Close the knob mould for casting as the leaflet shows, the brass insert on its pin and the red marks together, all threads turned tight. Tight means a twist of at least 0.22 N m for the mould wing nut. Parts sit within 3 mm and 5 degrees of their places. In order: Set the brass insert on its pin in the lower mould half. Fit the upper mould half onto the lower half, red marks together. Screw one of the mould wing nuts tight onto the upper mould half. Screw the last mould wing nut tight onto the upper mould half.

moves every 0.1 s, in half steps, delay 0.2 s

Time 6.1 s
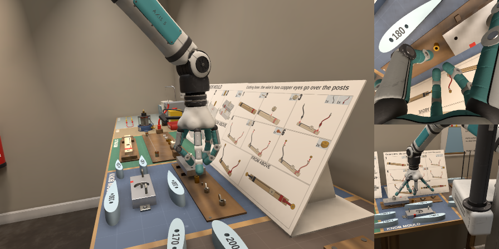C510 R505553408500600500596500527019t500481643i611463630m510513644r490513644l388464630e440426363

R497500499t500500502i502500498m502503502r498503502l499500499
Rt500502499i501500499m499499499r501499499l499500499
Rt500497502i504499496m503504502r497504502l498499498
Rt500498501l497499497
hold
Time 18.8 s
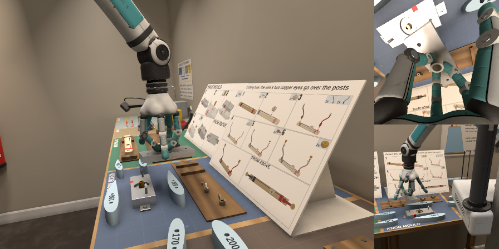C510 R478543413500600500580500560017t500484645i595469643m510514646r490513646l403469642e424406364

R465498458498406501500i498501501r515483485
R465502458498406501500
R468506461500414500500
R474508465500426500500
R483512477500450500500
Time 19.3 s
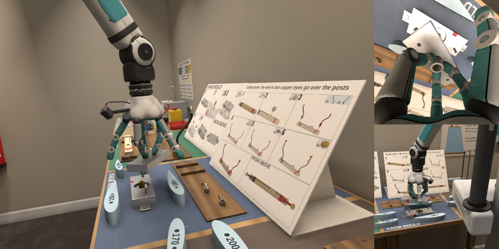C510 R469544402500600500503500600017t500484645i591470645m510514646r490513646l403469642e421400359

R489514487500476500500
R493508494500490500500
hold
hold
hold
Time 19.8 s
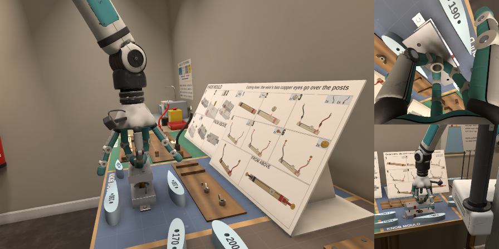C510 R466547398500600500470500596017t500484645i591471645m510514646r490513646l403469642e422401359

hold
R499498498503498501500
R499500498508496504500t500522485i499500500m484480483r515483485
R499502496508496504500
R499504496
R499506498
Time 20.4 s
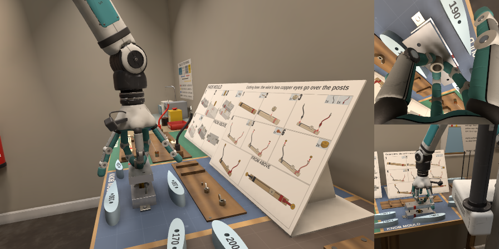C510 R466548398498600503469497595017t500484645i590471645m510514646r490513646l403469642e423401359

R499504498
R499504498
R497506497
R497506497
R497506499
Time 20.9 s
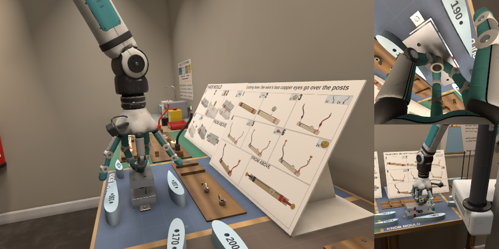C510 R466551398498600504468496595017t500484645i590471645m510514646r490514646l403469642e424403359

R499504498
R499504498
R499504498502500499500
R497506499
R497506497
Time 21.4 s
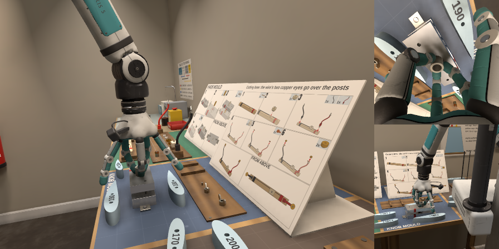C510 R466553398498600504468496595017t500484645i590471645m510514646r490514646l403469642e425404360

R497504499
R499504498
R499506498
hold
Rt500521486i499500500r516484485
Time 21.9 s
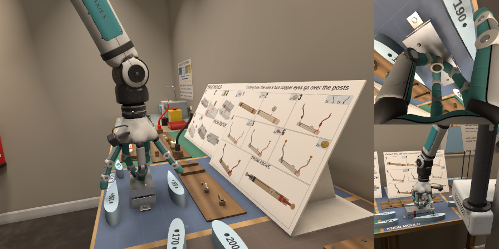C510 R466556398498600504468496595017t500484645i590471645m510514646r490514646l403469642e426406361

R497498497
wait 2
Rt500511494m491489492r508491493l499500499
Rt500499500m500499500r500499500l499500500
Rm500501500r499500500l499500500
Rr500501500
R499498498t500500499m500500499
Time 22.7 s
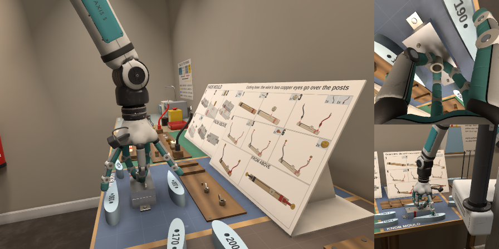C510 R466556398498600504468495595020t500482646i589471645m511515647r490515646l404469643e426406361

R499494498t500499499i502500499m501501499r500501499l499499499
R497480499495500498500t500495500i503499499m503504499r497504499l497499498
R499466498492494496500t500498501i509497496m502502500r499501500l493498495
R508464499494464496500t500500501i509497495m501501500l494498496
R520472497497432499500i513496492l489496492
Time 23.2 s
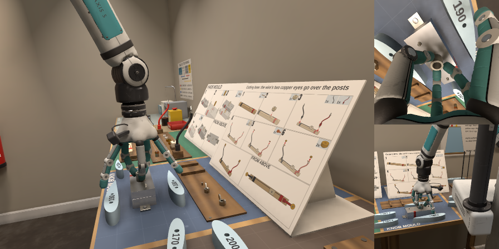C510 R466553398500600501466499594028t500478645i593470643m513518646r488518646l403469642e424404361

R530480495500412500500i513496491m499499500l492497494
R537488495500406500500i511497492l489497491
R545492496500406500500i508498494l493498494
R555492494500410500500r499500500l494498494
R578496492500424500500i503499497
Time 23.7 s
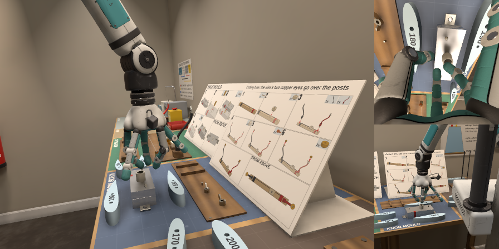C510 R475548397500600500409500542026t500480646i610465632m512517646r488517646l391465633e427404359

R597504491499440498500l496499496
R603516491501464497500t500499500l496499496
R597524491502486499500i503499497l496499496
R567528492
R530530495
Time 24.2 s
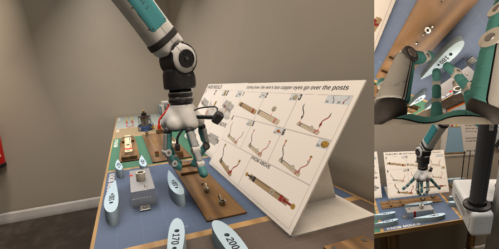C510 R501551395499600500400499497026t500479646i610464632m512517646r487517646l391465632e439417357

R506518498
R499504498
hold
hold
R508512493
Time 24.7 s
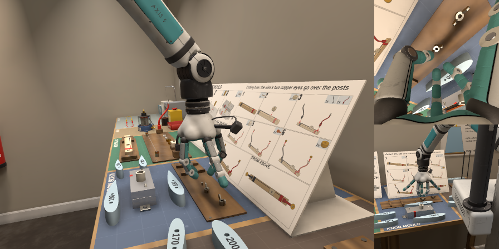C510 R505556395500600500400500497026t500479646i611464631m512517646r487517646l391465633e442422357

R515526488
R511532489
R502528495
R497524497499498498500
R497516499
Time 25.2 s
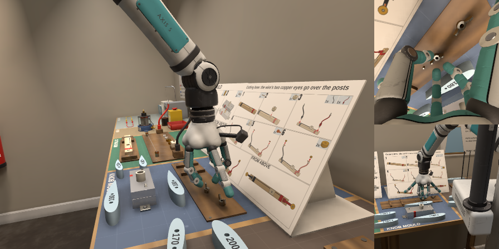C510 R508562393499600500400500497026t500479646i611464631m512517646r487517646l391465633e444427357

R497510499
R499506498i502499498m499499500r501499500
R499504498t500504500m497496500r503497500
R499502496
Rm497496500r503496500
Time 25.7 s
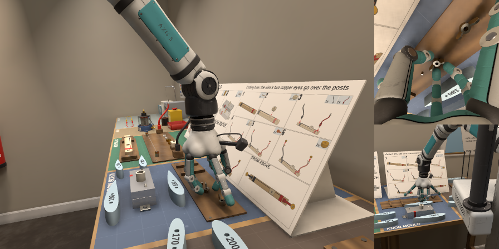C510 R508566393500600500400500496024t500479646i612464630m511516646r488516646l391465633e445430358

Rt500504500m497496500r503496500
Rm497496500
Rt500504500m497496500r503496500
Rt500504500m497496500r503496500
Rt500499500m501500500r502498500
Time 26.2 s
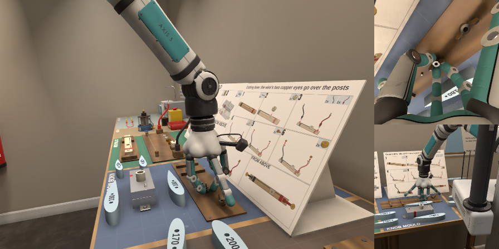C510 R508566393500600500400500496012t500485646i612463630m507510647r492511647l391465633e445430358

Rt500504497i499500500m497496497r502497497l497499497
Rt500510494i497501503m494492494r505493494l500499500
R497498499t500514492i494502505m492490493r506491493l503501503
R497484499i493502505l505502504
R495466498500504500500t500508495i493502505m497495496r504494496l506502505
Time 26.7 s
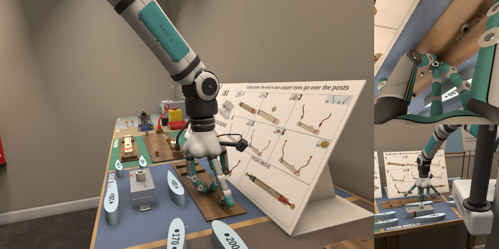C510 R508566393500600500400500496008t500487646i608465633m506508646r493510646l392465634e445430358

R476442494500518500500t500508496i494502505l505502504
R453428490500536500500i494502504l505501504
R431436487500556500500t500509495i494502504m496494496r504493496l503501502
R415456485500570500500t500510494i497501502m495493496r504492495
R406474484501578502500t500512493i496502502m495492495r505491494l501500500
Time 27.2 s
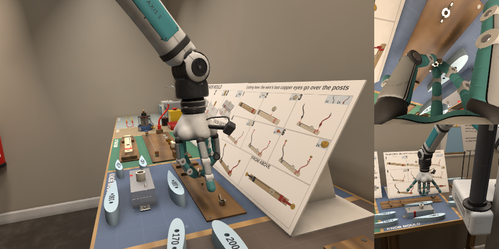C510 R499552392501600500403501522008t500487646i598468641m506509645r493510646l400467640e438415355

R404486483501580502500r505490494l502501501
R408500483500576500500l504501502
R420510485500568500500i496501502l505502503
R445518489501546502500
R472522493501522502500t500512493i496501502l504501502
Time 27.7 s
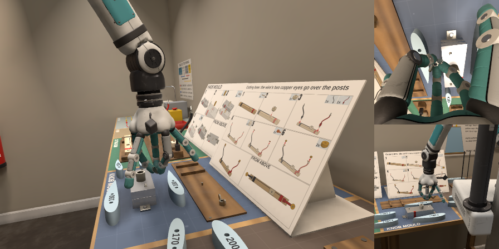C510 R474550388501600500441501581008t500487646i593470643m506508645r493510646l404469642e427402355

R488514496
R497504497500502500500t500508495i497501501m497495497r502493496l503501501
Rl503501501
Ri499500500l503501501
Rr503493496
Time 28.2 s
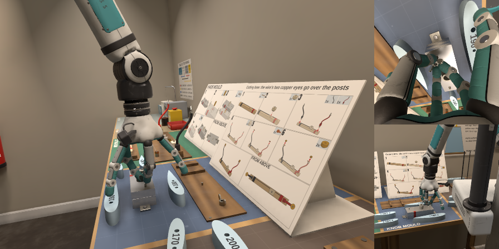C510 R471553387500600500450500587008t500487646i589471645m506508646r493510646l409470644e427403356

R496500500
R496504500
R495506498
R497508497
R497508499
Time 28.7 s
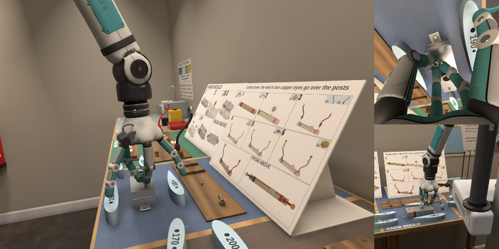C510 R470554387500600500450500586008t500487645i588471645m506509646r493510646l411471645e428404356

R499508498
hold
Rm498494497r504492496
Rt500510495m497493496r504491495
Rt500511494m496492495r505490494
R499500498500506500500t500512493r505489493
R499500498500534500500
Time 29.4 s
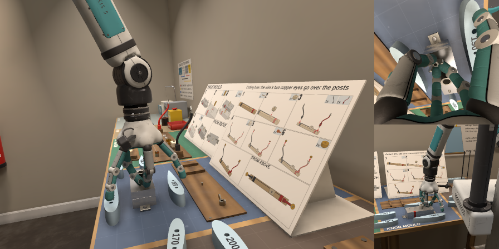C510 R470556387500600500450500586008t500487645i588471645m506508646r493510646l411471645e428405357

R499500498500566500500
R497500499500580500500
R497500499500584500500
R497500499500584500500m493494495
R497500499500584500500
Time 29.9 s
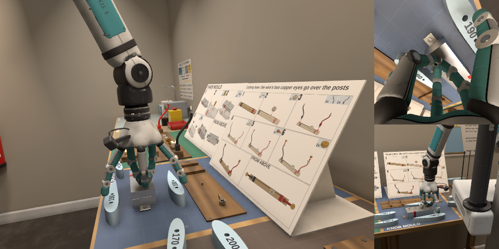C510 R470556388500600500496500600008t500487645i588471645m508507645r494510645l411471645e428405357

R499500498500584500500m491497496r503488494
R499502498500578500500t500509495m494498497r503491495
R497500499500548500500t500503499m498498499r501497499
R497498497500518500500t500499500m501498499r500501500
R497498497m501499500
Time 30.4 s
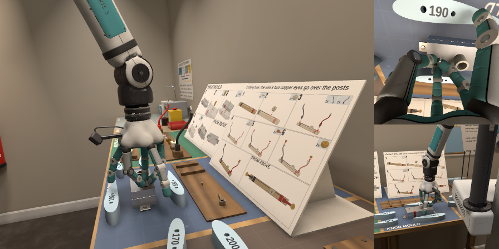C510 R471556388500600500564500577008t500487645i588471645m508507645r494511645l411471645e429405357

Rt500499499m501500499r499501499
Rm501500499
Rt500497500i502499499m502503499r497502500l498500499
Rt500493500i509497495m505509500r494506500l491497495
Rt500492501i513496492m504511501r492507501l484495491
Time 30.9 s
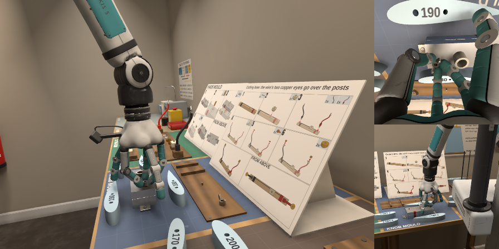C510 R470556388500600500567500574013t500484645i589471645m511507645r493513645l411471645e429405357

Ri513496492m503510502r494505501l484495490
Ri514495490m502507502l486495490
R498498501i511497492m501503501l491497493
R498492511i506498496m500501500l494498495
R496488523i504499497
